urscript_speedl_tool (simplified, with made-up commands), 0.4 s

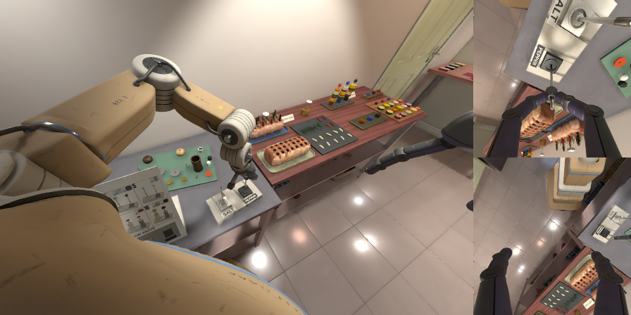R 324 240 148, 0 100 0, -87 0 50, 126, tips 0 -74 146, 0 74 147. L 36 519 366, 16 93 33, -89 0 46, 11, tips 0 13 146, 0 -14 146. Base. Head 30 48. Camera 678, 0 75 67, 100 0 0

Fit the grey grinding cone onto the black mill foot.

right: speedl(in_tool([0.000, 0.000, 0.000, 0.00, 0.00, 0.00]), a=5)
right: rq_move(0)
right: set_thumb([0.000, 0.000, 0.000])
right: set_index([0.000, 0.000, 0.000])
left: speedl(in_tool([0.063, -0.001, 0.149, 0.00, 0.00, 0.00]), a=5)
left: rq_move(255)
left: set_thumb([0.000, 0.000, 0.000])
left: set_index([0.000, 0.000, 0.000])
set_base([0.000, 0.000, 0.000])
set_head([0.00, 0.00])
